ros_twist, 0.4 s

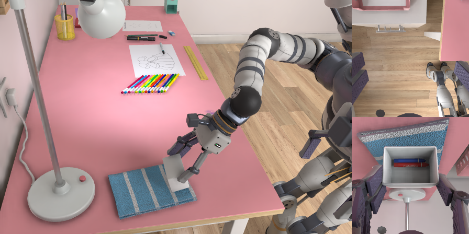R 595 91 834, 59 1 -81, -1 100 0, 74. L 404 323 1007, 17 0 -98, 0 -100 0, 120. Camera 753 612 1413, -20 -76 -62, -98 19 8

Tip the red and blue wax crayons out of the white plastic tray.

right_twist: {linear: {x: 0.051, y: 0.000, z: -0.028}, angular: {x: 0.00, y: -0.50, z: 0.00}}
right_gripper: {position: 0.066}
left_twist: {linear: {x: 0.000, y: 0.000, z: 0.000}, angular: {x: 0.00, y: 0.00, z: 0.00}}
left_gripper: {position: 0.120}
